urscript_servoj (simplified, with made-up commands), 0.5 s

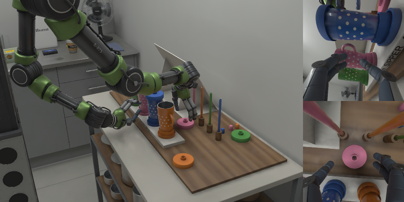R joints -21 31 53 40 -70 89, 630 56 978, 16 2 -99, 16 -99 0, 95, tips 0 -57 145, 12 55 147, -12 55 147. L joints -40 -21 86 -68 -52 99, 449 175 996, 93 34 14, 13 5 -99, 29, tips 0 24 146, 12 -23 147, -12 -23 147. Torso joints 837. Base. Camera -38 -1155 1698, 35 83 -43, 91 -40 -4
right: servoj([-0.3665, 0.5381, 0.9196, 0.6928, -1.2260, 1.5510])
right: rq_move(64)
right: set_thumb([0.000, -0.057, 0.145])
right: set_index([0.012, 0.055, 0.147])
right: set_middle([-0.012, 0.055, 0.147])
left: servoj([-0.6954, -0.3674, 1.4987, -1.1877, -0.9114, 1.7226])
left: rq_move(196)
left: set_thumb([0.000, 0.024, 0.146])
left: set_index([0.012, -0.023, 0.147])
left: set_middle([-0.012, -0.023, 0.147])
set_torso([0.837])
set_base([0.000, 0.000, 0.0000])

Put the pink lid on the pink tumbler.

right: servoj([-0.3609, 0.5427, 0.8820, 0.7098, -1.1987, 1.5122])
right: rq_move(63)
right: set_thumb([0.000, -0.056, 0.145])
right: set_index([0.012, 0.056, 0.147])
right: set_middle([-0.012, 0.054, 0.147])
left: servoj([-0.6944, -0.3669, 1.4978, -1.1884, -0.9104, 1.7227])
left: rq_move(195)
left: set_index([0.012, -0.023, 0.146])
